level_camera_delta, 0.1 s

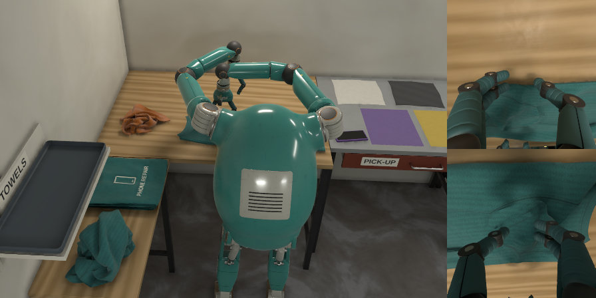R 3 1182 1698, 0 100 -1, -99 0 17, 40, tips 0 -29 146, 12 28 147, -12 28 147. L 52 1175 1908, -1 100 1, 98 1 -21, 40, tips 0 29 145, 12 -28 146, -12 -28 146. Base. Camera 2074, 0 63 78, 100 0 0

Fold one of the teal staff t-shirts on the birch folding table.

R499500500500500500501t500500500i500500500m500500500 L499500500500500500501t500500500i500500500m500500500 B488526503
